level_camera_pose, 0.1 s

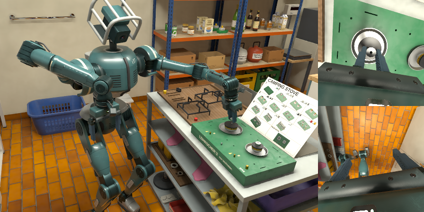R -191 626 982, 0 100 0, -72 0 -69, 110. L 415 709 1287, 22 97 10, 40 0 -92, 25. Base. Camera 1662, 2 45 89, 100 -4 0
R452656496500600500428500431110 L604677572522597510540500408025 B500500500

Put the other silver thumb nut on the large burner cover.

L603678572522597510540500408000
